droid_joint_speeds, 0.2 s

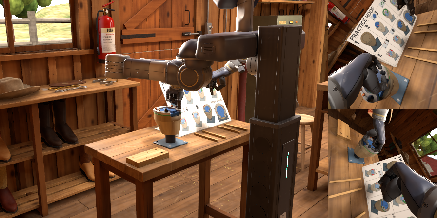R joints 89 47 -60 130 79 -90 -28, 369 -245 1018, 25 0 -97, 63 76 16, 0, tips 21 44 80, 17 48 125, 7 44 74, -10 40 66, -22 39 60. L joints 21 93 -97 113 57 -63 63, 408 -42 965, -1 0 -100, -79 61 1, 12, tips 18 -28 106, 17 -66 108, 7 -44 74, -10 -40 66, -21 -40 59. Torso joints 574. Base. Camera -748 1137 1394, 71 -66 -25, -69 -73 -1

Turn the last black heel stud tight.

[-0.01, 0.00, 0.00, 0.00, 0.00, 0.00, 0.00, 1.00, 0.000, 0.000, 0.000, 0.000, 0.000, 0.000, 0.000, 0.000, 0.000, 0.000, 0.000, 0.000, 0.000, 0.000, 0.000, -0.71, -0.11, 0.08, -0.09, -0.35, -1.54, 2.03, 0.88, 0.000, 0.000, 0.000, 0.000, 0.000, 0.000, 0.000, 0.000, 0.000, 0.000, 0.000, 0.000, 0.000, 0.000, 0.000, 0.000, 0.000, 0.000, 0.00]
